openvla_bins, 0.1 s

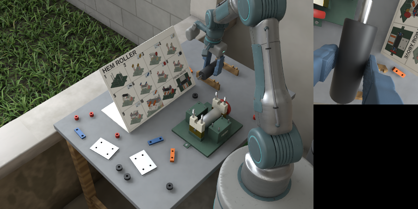R 217 -162 1563, -4 64 77, -69 -57 44, 43. Base. Camera 1189, -3 -70 -72

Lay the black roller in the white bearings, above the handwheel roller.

126 137 114 128 128 128 95 128 128 128
